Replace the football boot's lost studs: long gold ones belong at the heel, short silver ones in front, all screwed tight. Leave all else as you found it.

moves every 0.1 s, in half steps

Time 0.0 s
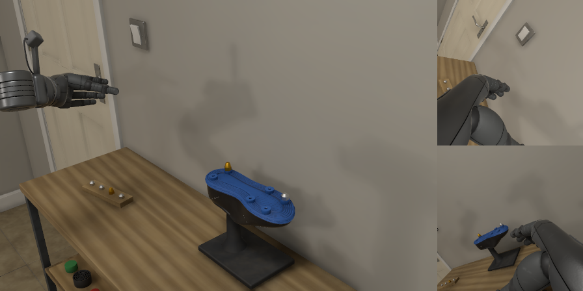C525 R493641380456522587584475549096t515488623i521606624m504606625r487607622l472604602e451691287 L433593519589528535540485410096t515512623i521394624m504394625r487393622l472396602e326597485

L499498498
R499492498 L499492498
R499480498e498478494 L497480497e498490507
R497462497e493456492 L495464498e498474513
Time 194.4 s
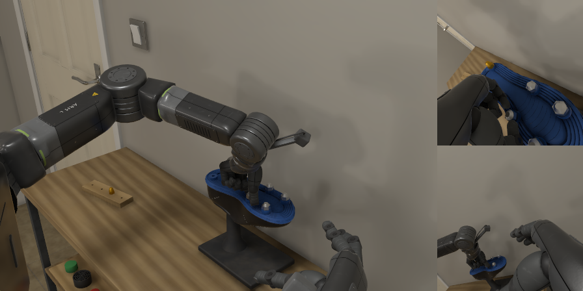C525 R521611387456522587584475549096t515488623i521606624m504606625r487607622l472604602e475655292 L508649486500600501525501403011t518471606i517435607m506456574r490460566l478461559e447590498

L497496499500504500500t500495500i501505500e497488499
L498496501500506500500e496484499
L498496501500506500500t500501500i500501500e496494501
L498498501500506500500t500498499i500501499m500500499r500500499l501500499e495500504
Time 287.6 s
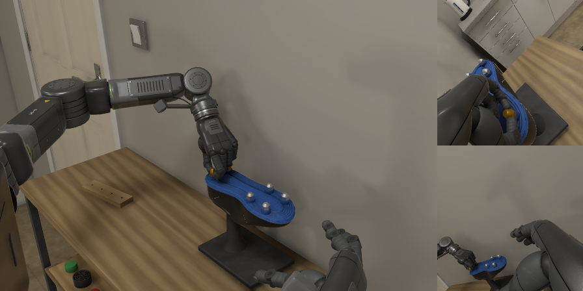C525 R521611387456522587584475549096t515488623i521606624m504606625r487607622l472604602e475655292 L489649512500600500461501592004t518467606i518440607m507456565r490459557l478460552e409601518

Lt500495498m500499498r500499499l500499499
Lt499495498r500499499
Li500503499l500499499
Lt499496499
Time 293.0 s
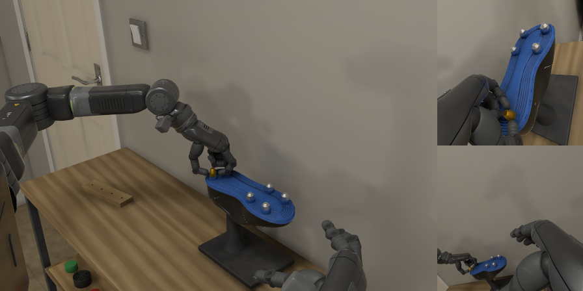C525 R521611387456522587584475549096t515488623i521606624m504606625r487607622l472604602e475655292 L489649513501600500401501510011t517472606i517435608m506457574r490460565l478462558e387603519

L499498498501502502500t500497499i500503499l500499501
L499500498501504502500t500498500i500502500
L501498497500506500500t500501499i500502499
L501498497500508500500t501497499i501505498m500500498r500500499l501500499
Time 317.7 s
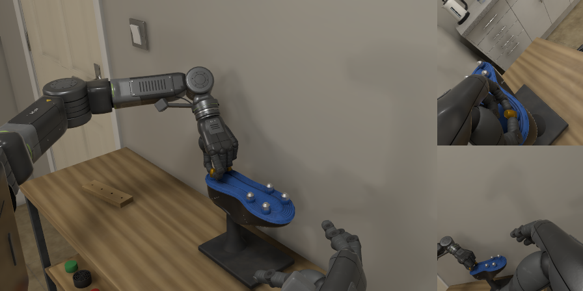C525 R521611387456522587584475549096t515488623i521606624m504606625r487607622l472604602e474655292 L490649512500600499464501593004t520468607i518441609m506456564r490459557l479460552e409601518

L499500496500530500500
L499500496502518499500
Lt497485492r499499499l500499499
hold
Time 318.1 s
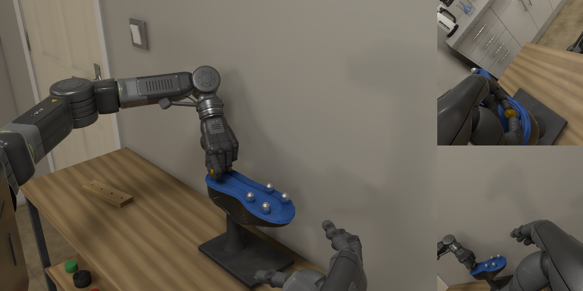C525 R521611387456522587584475549096t515488623i521606624m504606625r487607622l472604602e474655292 L490649512501600500474501597005t522468607i518441609m506455563r490458556l478458551e413601517

L497500497501500502500
hold
Lt498487493i503515491
Lt498494497i501507496
Lt500501500i499500500
Li499499500
Lt500502500i500498500
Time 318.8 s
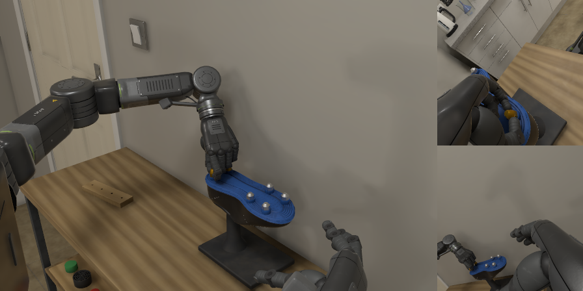C525 R521611387456522587584475549096t515488623i521606624m504606625r487607622l472604602e474655292 L490649512500600500474500597006t522469607i518440609m506455563r490457556l478458551e414601517

Lt500503501i500497500
Lt500505500i499496500
Lt498504500i499495499m500501505r500500503l500501504
Lt497500499m500502507r500501503l500501503
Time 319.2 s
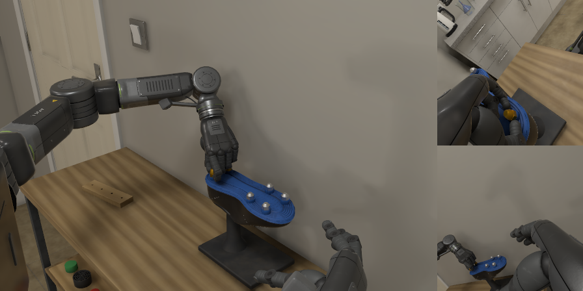C525 R521611387456522587584475549096t515488623i521606624m504606625r487607622l472604602e474655292 L490650512500600500474500597013t521473607i517435609m506456565r490458557l478459552e413601517

Li500499499m500501509r500502507l501502506
Lt498498500m500500506r500501503l501501502
Lm500499504r500500502l500500502
Lt499500500r500500502l500500502
hold
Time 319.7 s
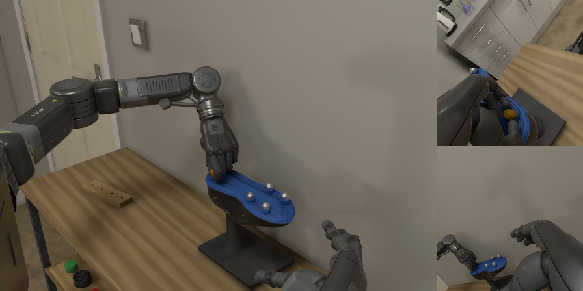C525 R521611387456522587584475549096t515488623i521606624m504606625r487607622l472604602e474655292 L490650512500600500474500597011t518471607i517434608m506457573r490459562l478460556e413601517

Lm500500501
Lr500500502l501500502
Lt499504500i499496500r500500502
L499496498t499509500i499491499
L499494498t498511502i498487501r500501501
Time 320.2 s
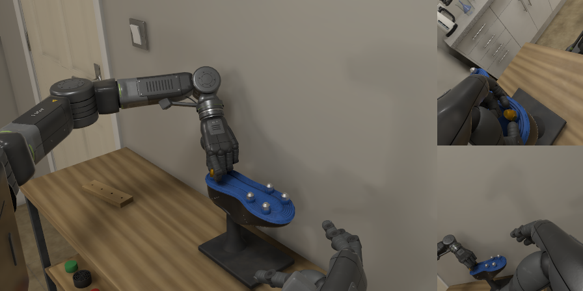C525 R521611387456522587584475549096t515488623i521606624m504606625r487607622l472604602e474655292 L490650512500600500474500597017t517475606i517431608m506457574r490459565l479460559e413601517

L499492496t499510502
L499490496t499506501
L497486497
L497480499
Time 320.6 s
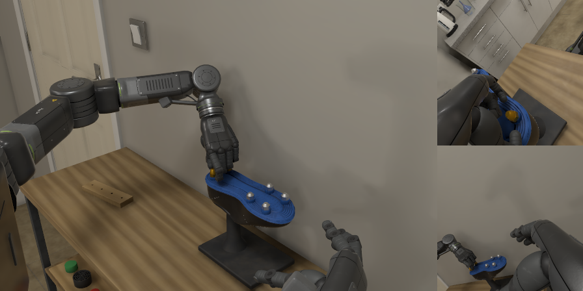C525 R521611387456522587584475549096t515488623i521606624m504606625r487607622l472604602e474655292 L490648512500600500474500597031t516485608i516421609m506457574r490460566l479460559e413600517

L499474498
L499466496500498500500
L496452495503492497500
L492440494506482494500
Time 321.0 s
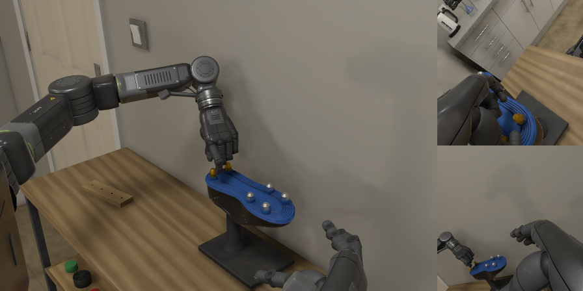C525 R521611387456522587584475549096t515488623i521606624m504606625r487607622l472604602e474655292 L490642512501600500472500596031t516485608i516421609m506457574r490460566l479460559e413599517

L488440491508466487500
L485448488508452482500
L483456487509444478500
L481458483508442476500
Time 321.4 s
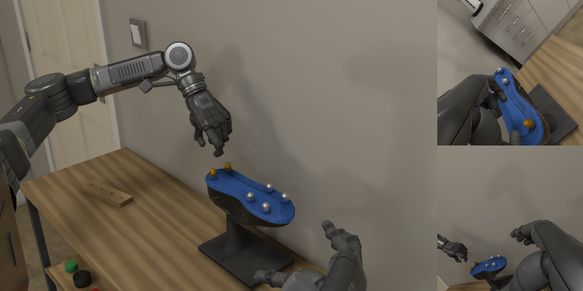C525 R521611387456522587584475549096t515488623i521606624m504606625r487607622l472604602e474655292 L488631511510599508445499584032t516485608i516421609m506457574r490460566l479460559e398598519

L479460482506444475500
L476460481503446473500
L476462479501446472500
L472468476500446470500
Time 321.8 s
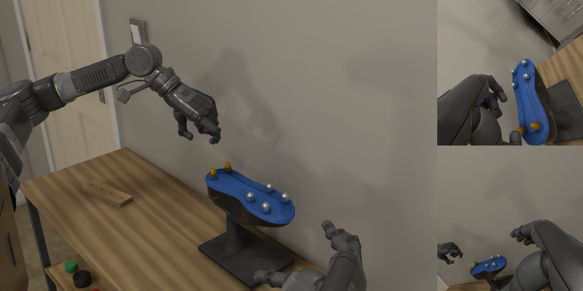C525 R521611387456522587584475549096t515488623i521606624m504606625r487607622l472604602e474655292 L484624508523596518418509557032t516485608i516421609m506457574r490460566l479460559e381602518

L472472476498448471500
L472474476497454473500
L475478477496460476500
L477482478497468480500
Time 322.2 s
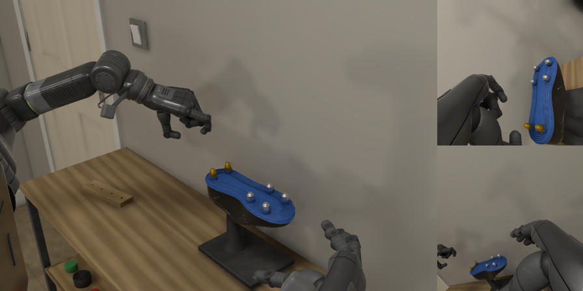C525 R521611387456522587584475549096t515488623i521606624m504606625r487607622l472604602e474655292 L479619504534590526408526528032t516485608i516421609m506457574r490460566l479460559e369606516

L481486481497480486500
L484488485499490492500
L491492493
L497496497500498500500
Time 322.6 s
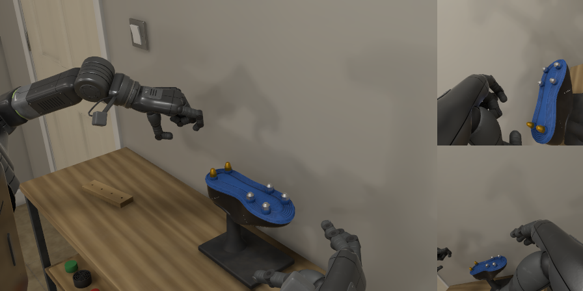C525 R521611387456522587584475549096t515488623i521606624m504606625r487607622l472604602e474655292 L475616501538588529408533518032t516485608i516421609m506457574r490460566l479460559e365607514

hold
hold
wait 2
L502500499
L504500499
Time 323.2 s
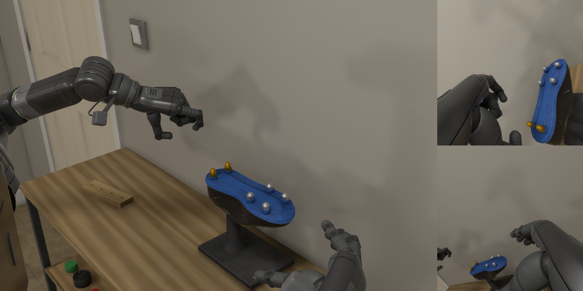C525 R521611387456522587584475549096t515488623i521606624m504606625r487607622l472604602e474655292 L475616501537588529407533518032t516485608i516421609m506457574r490460566l479460559e365607514

hold
hold
hold
hold
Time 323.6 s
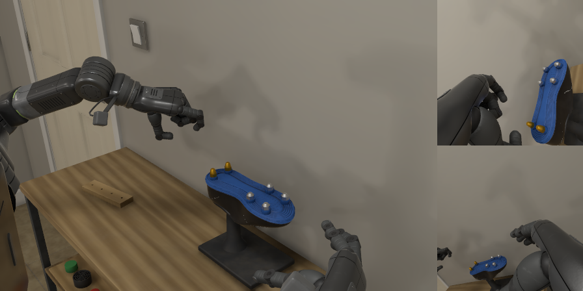C525 R521611387456522587584475549096t515488623i521606624m504606625r487607622l472604602e474655292 L476617501537588529407533518032t516485608i516421609m506457574r490460566l479460559e365607514

hold
hold
hold
hold
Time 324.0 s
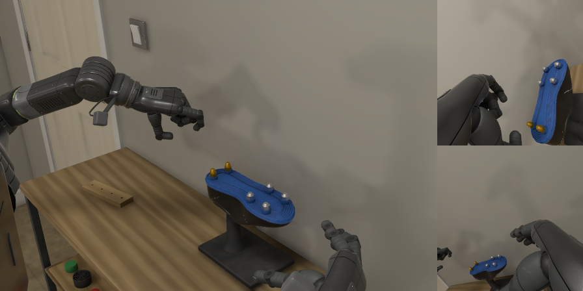C525 R521611387456522587584475549096t515488623i521606624m504606625r487607622l472604602e474655292 L476617501537588529407533518032t516485608i516421609m506457574r490460566l479460559e365607514

done
